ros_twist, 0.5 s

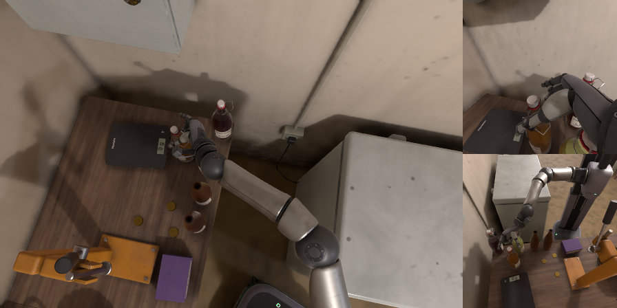R 708 -463 247, 77 22 -60, 28 -96 0, 61, tips 12 -11 103, 12 89 104, 5 37 62, -8 34 55. Camera 416 -283 1037, 15 -24 -96, -85 -52 0

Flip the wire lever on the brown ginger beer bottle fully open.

twist: {linear: {x: -0.016, y: -0.001, z: 0.078}, angular: {x: 0.09, y: -0.04, z: -0.10}}
gripper: {position: 0.061}
thumb: {thumb_x: 0.000, thumb_y: 0.000, thumb_z: 0.000}
index: {index_x: 0.000, index_y: 0.000, index_z: 0.000}
middle: {middle_x: 0.000, middle_y: 0.000, middle_z: 0.000}
ring: {ring_x: 0.000, ring_y: 0.000, ring_z: 0.000}
